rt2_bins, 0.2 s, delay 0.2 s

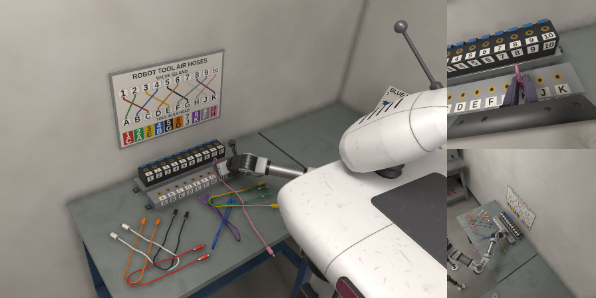R 870 -30 72, 78 11 -61, 14 -99 0, 12. Base. Camera -142 542 1025, 69 -41 -60, -47 -88 6

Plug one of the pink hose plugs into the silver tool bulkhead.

0 128 128 126 128 128 128 254 128 128 128
